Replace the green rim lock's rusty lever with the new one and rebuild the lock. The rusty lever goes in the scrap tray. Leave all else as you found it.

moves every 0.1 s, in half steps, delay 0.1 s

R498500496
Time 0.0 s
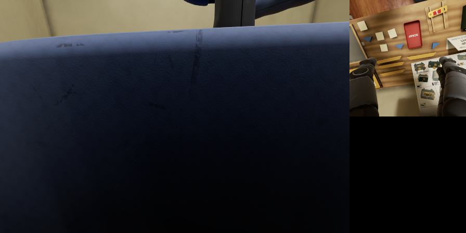C519 R572544461500600501400500497152t500408677i515590678m485590678e643440368

R498496496
R496490496e465508551
R496478496e465496551
R496468496e467486551
R498458496e467480551
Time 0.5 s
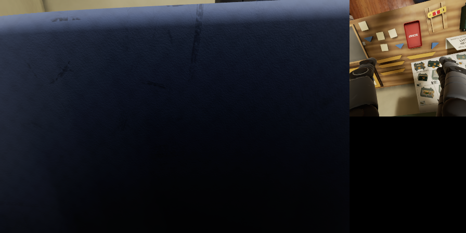C519 R572541461500600501400500497152t500408677i515590678m485590678e643438367

R498450496e464474549
R498448496e462472550
R496452496e463474552
R496456496e463476554
R496458496e463476554
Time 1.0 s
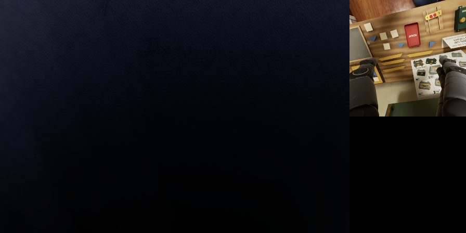C519 R572528461500600501400500497152t500408677i515590678m485590678e643427367

R498456496e463476552
R498458496e463478552
R498460496e463480554
R496462496e463480556
R496460496e463478556
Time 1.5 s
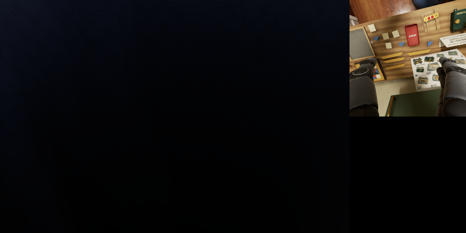C519 R573517461500600501400500497152t500408677i515590678m485590678e643416367

R496458496e463476556
R498456496e463476554
R498456496e461476554
R496460496e461478556
R496458496e461476556
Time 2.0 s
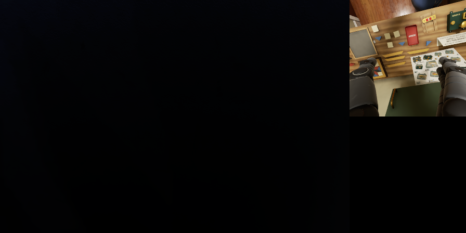C519 R573506461500600501400500497152t500408677i515590678m485590678e644405366

R496458496e461476556
R496456496e461476556
R495456494e461476556
R497456494e461476556
R498460496e461478558
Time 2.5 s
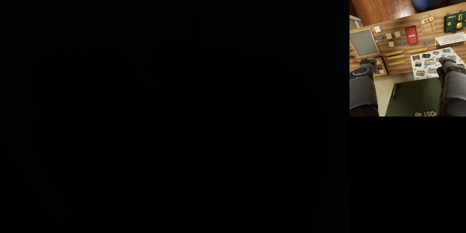C519 R572495461500600501400500497152t500408677i515590678m485590678e644394366

R496468496e461480560
R496478496e459488560
R496488496e459504560
hold
hold
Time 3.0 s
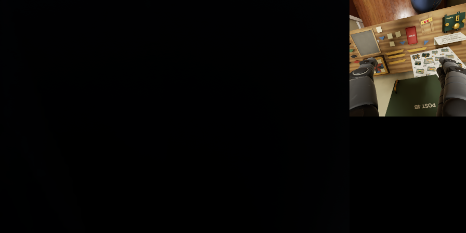C519 R572489461500600501400500497152t500408677i515590678m485590678e644385367

hold
B500498502
B499494508
B499488515
B498481522
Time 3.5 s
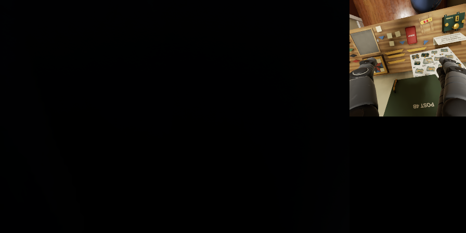C519 R571489462500600501400500496152t500408677i515590678m485590678e645385368

B498475529
B497470535
B497465541
B497460547
B497456551
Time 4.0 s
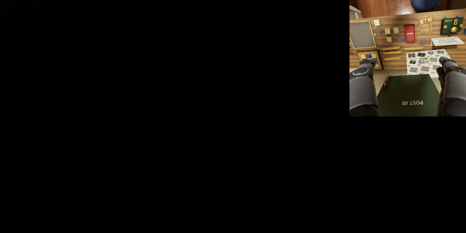C519 R565489466500600501401500484152t500408677i515590678m485590678e646385382

B497453556
B498451559
B498449562
B498447562
B497447563
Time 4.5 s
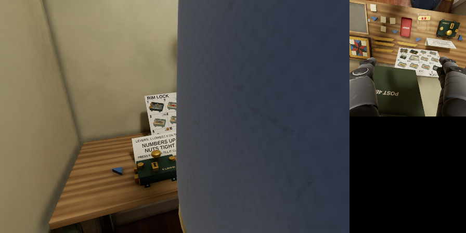C519 R543490475501600500407501463152t500408677i515590678m485590678e636385411

B496446564
B496447562
B496448560
B497451558
B497455554
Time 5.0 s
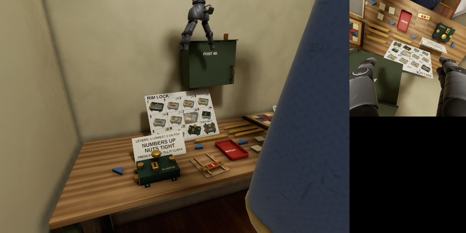C519 R527489477500600501418500443152t500408677i515590678m485590678e631385435

B497459550
B497463545
B498467539
B499471533
B499476527
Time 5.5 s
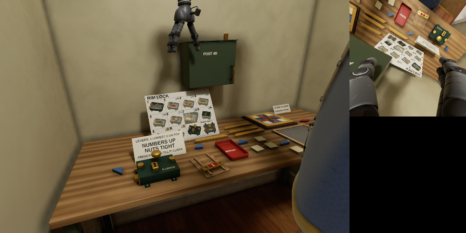C519 R512490476500600500428500430152t500408677i515590678m485590678e621387455

B499483520
B499490512
B499497505
hold
hold
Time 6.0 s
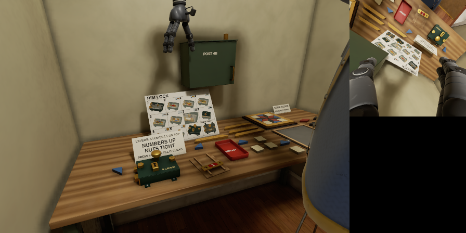C519 R507489475500600501432500427152t500408677i515590678m485590678e617387461

hold
hold
hold
hold
hold
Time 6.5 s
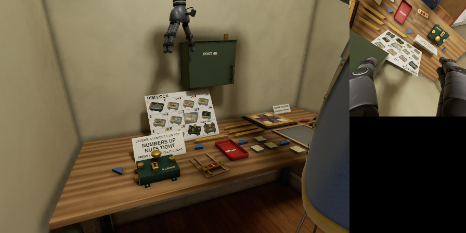C519 R508489475500600500432500427152t500408677i515590678m485590678e617387461

hold
hold
R495510486500502500500t500504500i500496500m500496500
R489526473500506500500t500512500i500488500m500488500
R480548454500510500500t500512500i500489500m500489500
R472564438500512500500t500510499i500490499m500490499
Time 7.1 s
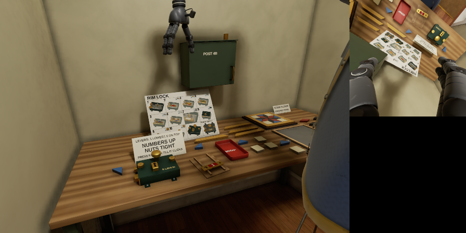C519 R506492473500600501431500428148t500414677i515584679m485584679e616388462

R467578429500514500500t500507499i500490499m500490499e458536520
R465586423500516502500t500506500i500489500m500489500e452538520
R465588419500518502500t500506500i500488500m500488500e448542521
R466588419498518502500t500507500i500488500m500488500e442546519
R467588421498518502500t500507500i500488500m500488500e437550516
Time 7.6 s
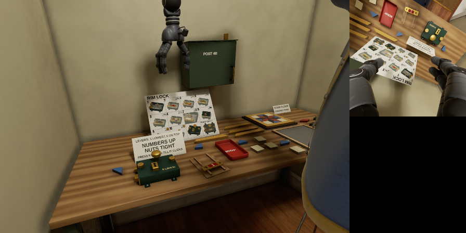C519 R498513455500600501421501438117t500427677i515567678m485567678e604397466

R465588421498518502500t500508500i500488500m500488500e433552512
R465590419500518502500t500508500i500488500m500488500e426554509
R463588419500516502500t500509500i500495500m500495500e422556507
R465588419498516500500t500509500i500495500m500495500e420558503
R465588421498518502500t500510500i500496500m500496500e422560499
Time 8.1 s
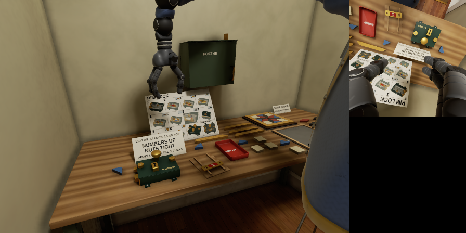C519 R489537435500600501412501452088t500439677i515550678m485550678e584409468

R467590421500518502500t500509500e419564495
R467588421500516502500t500503500i500495500m500495500e419564491
R467580427498514502500t500516498i500485498m500485498e424562487
R470572434498514502500t500505500i500497500m500497500e432558486
R479556450500512502500t500501500i500504500m500504500
